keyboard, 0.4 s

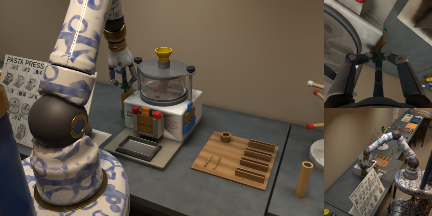R -139 480 1045, 8 99 15, -90 1 44, 2, tips 0 -12 144, 5 6 142, -5 6 142. Base. Camera 654, -1 48 88, 100 2 0

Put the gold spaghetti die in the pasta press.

> d1 f12 z19
